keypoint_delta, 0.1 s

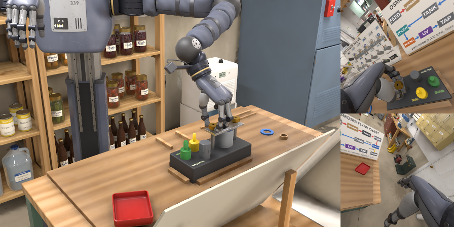R -340 222 990, 0 100 0, 4 0 -100, 96, tips 15 -12 123, 21 106 124, 4 106 125, -13 107 122, -28 104 102. L 122 466 996, 0 100 0, -77 0 64, 25, tips 13 -26 125, 24 -66 125, 6 -66 125, -10 -43 56, -22 -42 51. Base. Camera 1445, 0 40 92, 100 0 0

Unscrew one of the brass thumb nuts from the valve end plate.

R500500501500499499500499499t500500500 L501500502513500516486500484t500500500i500500500m500500500r500500500l500500500 B500500500
